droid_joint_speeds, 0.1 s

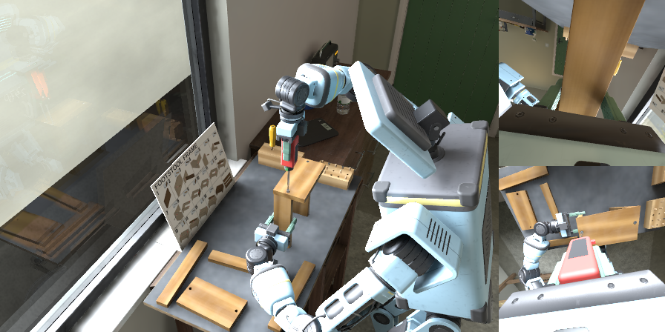R joints 142 -2 -90 66 121 -102 69, 435 60 1272, 1 1 -100, 4 -100 -1, 42. L joints 52 38 -52 93 141 -50 87, 453 50 970, -2 -100 1, 100 -2 1, 64. Torso joints 472. Base. Camera 37 1063 2078, 37 -69 -62, -89 -45 -4

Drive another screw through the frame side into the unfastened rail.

[-0.01, 0.00, 0.00, 0.00, -0.01, 0.01, 0.00, 0.71, 0.00, 0.00, 0.00, 0.00, 0.00, 0.00, 0.00, 0.51, 0.000, 0.000, 0.000, 0.00]
